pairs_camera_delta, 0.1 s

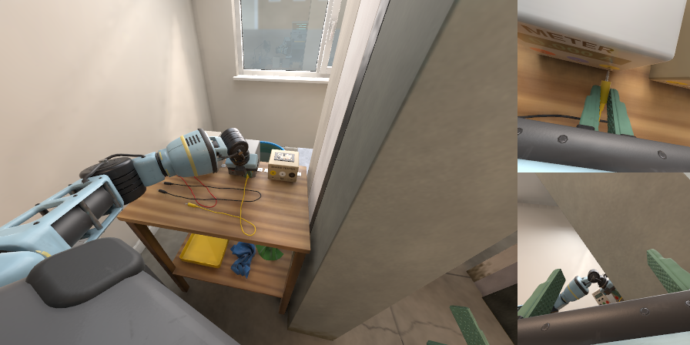R 254 209 223, -17 -91 38, 83 8 55, 110. L -45 8 713, 15 47 87, 98 5 -19, 11. Base. Head 28 39. Camera 505, 0 -78 -63

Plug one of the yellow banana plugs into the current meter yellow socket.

R: position x=+0 y=+0 z=+0 | L: position x=+1 y=-6 z=+7 rotation rx=+0.1 ry=-0.1 rz=+0.0 grip=-11
